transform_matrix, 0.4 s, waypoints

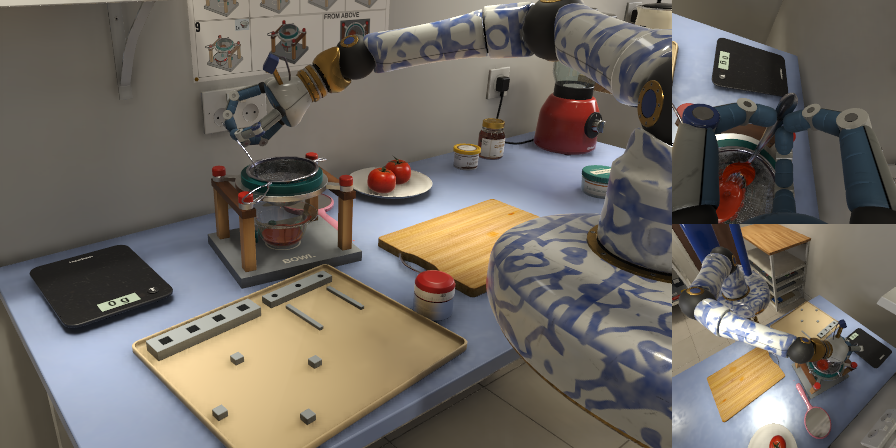R 709 168 230, 34 81 -47, 92 -39 0, 8, tips 0 -16 132, 5 5 132, -10 6 130. Base. Camera -169 693 526, 69 -60 -42, -65 -76 1
matrix: 0.187 0.921 0.341 0.709 0.434 -0.389 0.813 0.168 0.881 -0.004 -0.472 0.230; gripper: 0.008; thumb: 0.000 -0.016 0.132; index: 0.005 0.005 0.132; middle: -0.010 0.006 0.130
base: 0.000 0.000 0.000

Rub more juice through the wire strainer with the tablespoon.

matrix: 0.187 0.920 0.344 0.696 0.432 -0.391 0.813 0.140 0.882 -0.004 -0.471 0.231; gripper: 0.000; thumb: 0.000 -0.013 0.131; index: 0.002 0.001 0.128; middle: -0.010 0.005 0.129
